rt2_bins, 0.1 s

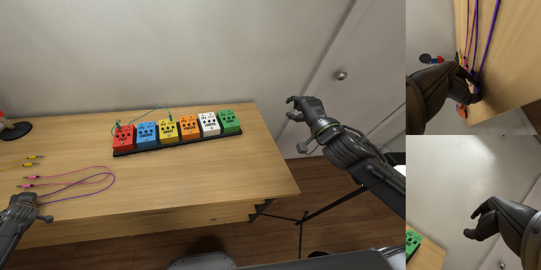R 501 -331 324, 79 7 -61, 61 6 79, 15, tips 13 20 104, 13 59 105, 5 36 62, -8 34 55, -18 33 50. L 394 650 10, -9 70 -71, -99 -17 -4, 13, tips 11 -21 104, 13 -57 105, 6 -36 63, -8 -34 56, -18 -33 50. Base. Head -6 49. Camera 129 -9 658, 65 -7 -76, -11 -99 0

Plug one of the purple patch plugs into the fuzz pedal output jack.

0 128 128 128 128 128 128 207 128 128 128 128 128 128 128 128 128 128 128 128 128 128 128 128 128 128 128 128 128 233 128 128 128 128 129 128 128 128 128 128 128 128 128 128 128 128 128 128 128 128
